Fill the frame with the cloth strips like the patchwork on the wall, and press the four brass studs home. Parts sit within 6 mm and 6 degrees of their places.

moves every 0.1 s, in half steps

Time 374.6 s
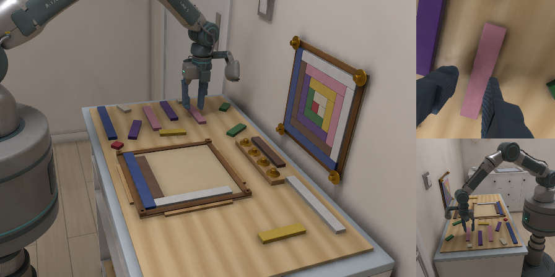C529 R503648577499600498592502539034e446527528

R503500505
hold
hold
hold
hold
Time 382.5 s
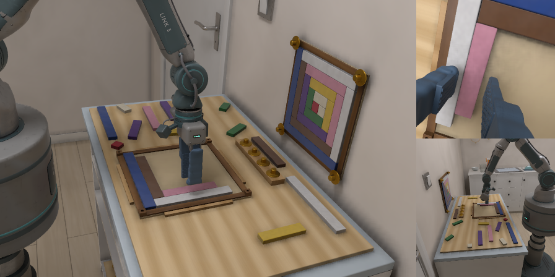C529 R500646469504599489464512593034e447501474

R487478561501524502500
R481490593501536502500
R479496616503546501500
R475498628504550500500
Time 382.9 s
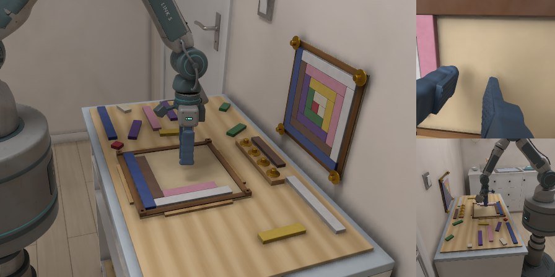C529 R497643490501599489492511599034e444500484

R474498630506552498500
R474498633506552498500
R474498633507552500500
R475498635507554500500
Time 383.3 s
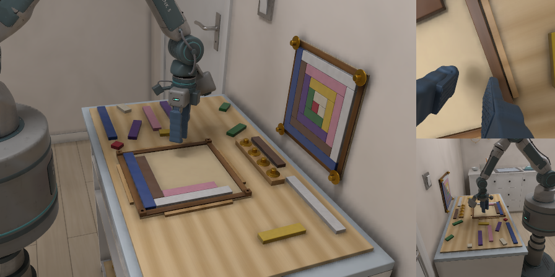C529 R491643518498600493530508595034e442501498

R475498635506554498500
R475498635506554498500
R475500632506552498500
R476500634505552497500
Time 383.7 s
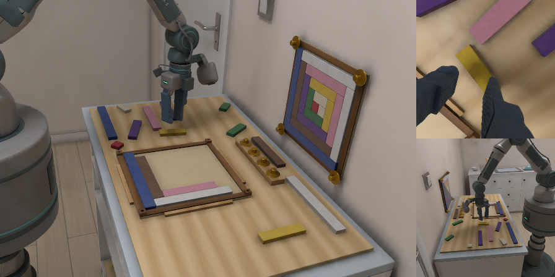C529 R487643547497600496565505576034e439505512

R476502634505554497500
R477508631505554497500
R478514618505548497500
R482520602505540497500
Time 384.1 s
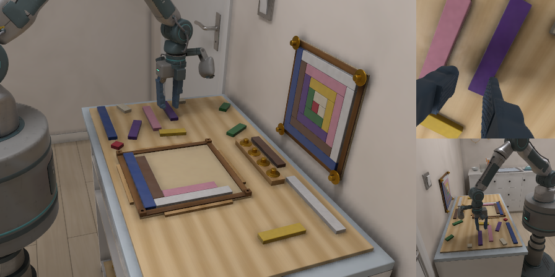C529 R482646574499600498588502548034e435512525

R487516572503530498500
R494510539502518499500
R498504515
hold
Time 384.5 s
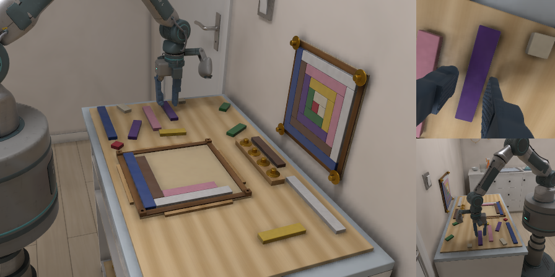C529 R481648582500600499593501537034e435517532

R499498498502500499500
hold
hold
R499506498
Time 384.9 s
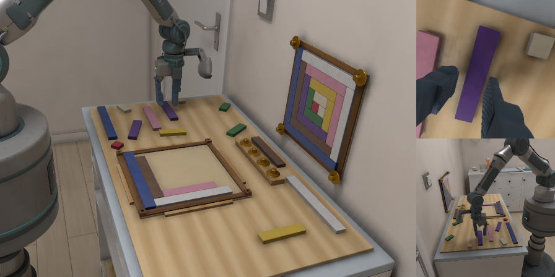C529 R481648582500600499593500537034e434517532

R500514496
R500522496
R500524496503500501500
R499520498
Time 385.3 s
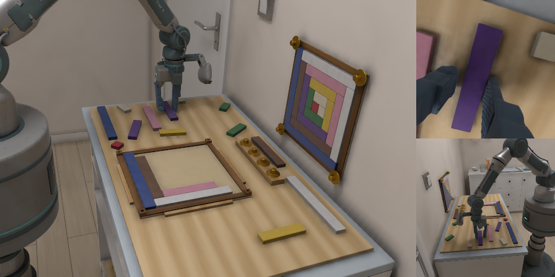C529 R481653582500600500593500537034e436520533

R499512498
R499504498
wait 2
R499498498500500500488
hold
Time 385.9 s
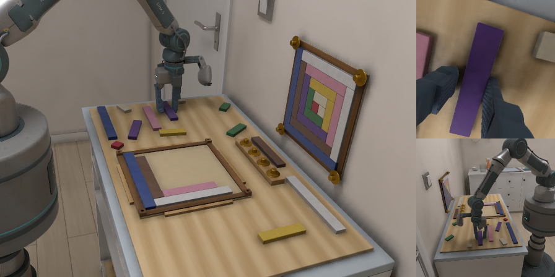C529 R481655582500600500593500537034e436521533

hold
hold
hold
hold
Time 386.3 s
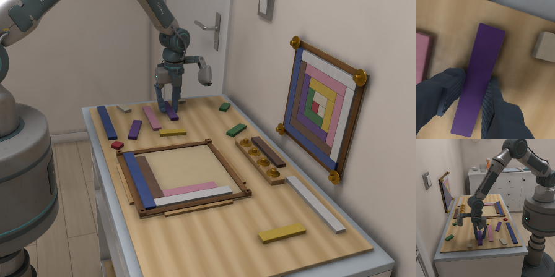C529 R481655582500600500593500537026e436521533

R498496497500500500495
R500490496
R500474486
R500456467
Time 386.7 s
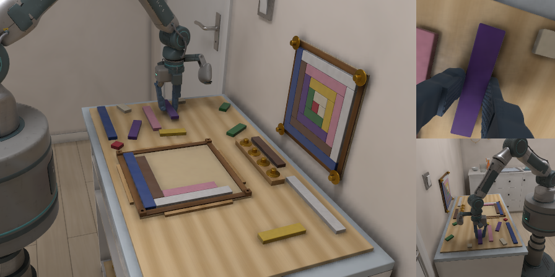C529 R481653581500600500593500537026e436519532

R501446438499500503500
R502446404
R503460379498500504500
R503478367498500504500
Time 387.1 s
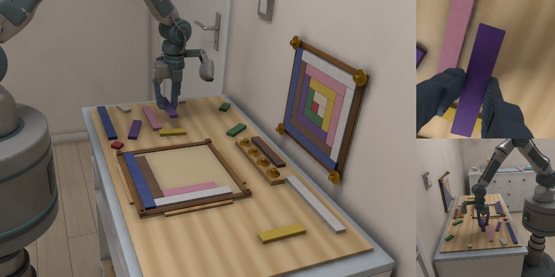C529 R482642559498600500593502537026e435507520

R504492365496500505500
R504498362496500505500
R504498362496500505500
R504498362496500505500
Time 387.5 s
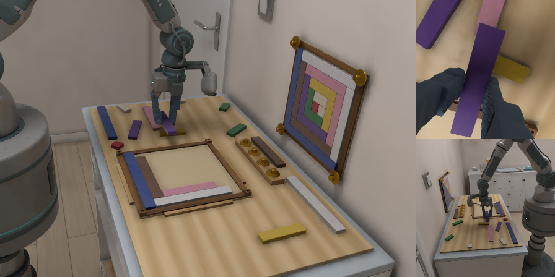C529 R482642531494600499593506537026e437501506

R504498362496500505500
R504500362
R504502362495500503500
R503508363496500505500
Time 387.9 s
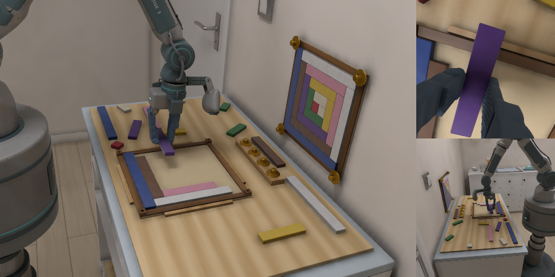C529 R483642502491600497592509537026e440497491

R505516374496498505500
R505520392
R503518422497500502500
R500512455
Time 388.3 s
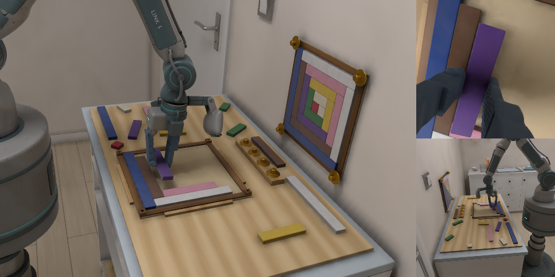C529 R484646482488599497592512537026e444499479

R500506481
hold
hold
hold
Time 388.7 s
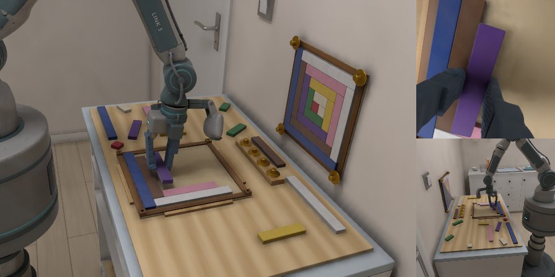C529 R484647480488599496592512537026e445500478

R497504499
R497512499
R497518499
R497520499
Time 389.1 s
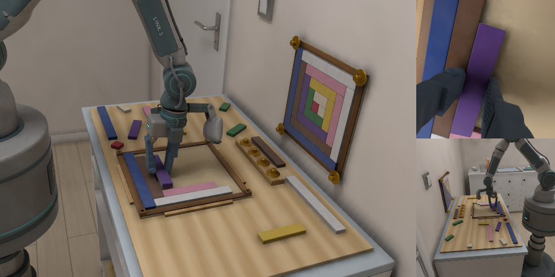C529 R484650480488599496592512537026e447501478

R497514499
R498508497
hold
R495500496
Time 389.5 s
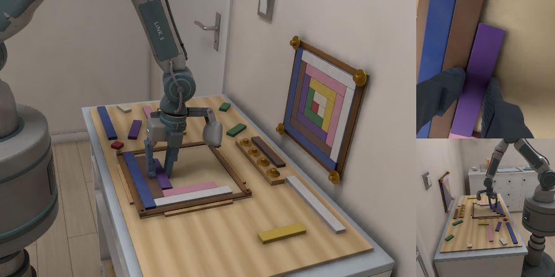C529 R484652480488599496592512537026e449503478

hold
hold
hold
R496498498500500500510
R496498498500500500508
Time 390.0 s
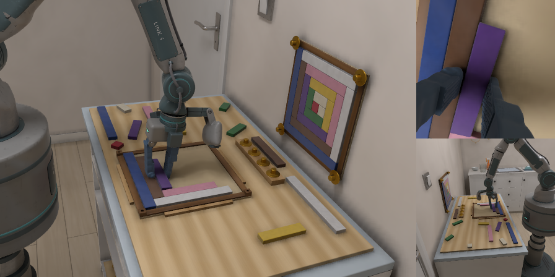C529 R484652480489599496592512537029e449503477

hold
hold
R498496501
R502494503
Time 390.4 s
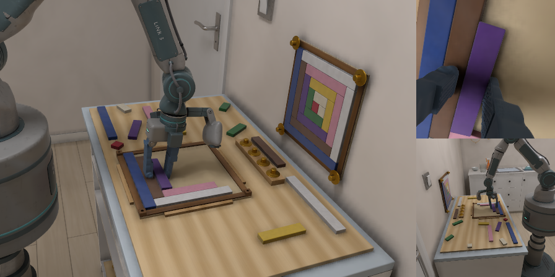C529 R484652479489599496592512537034e449503477

R505492504
R502488503
R500480504499498498500
R496468509499494498500
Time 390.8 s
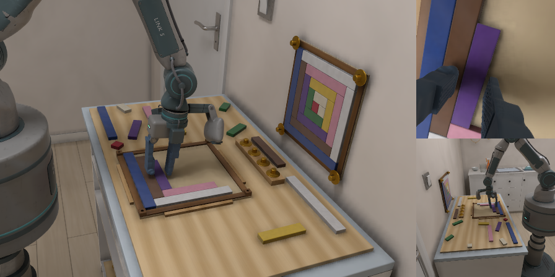C529 R485649480489599496592512538034e447502478

R496464531499480498500
R497470562501462497500
R497482592502442496500
R496492616505426497500
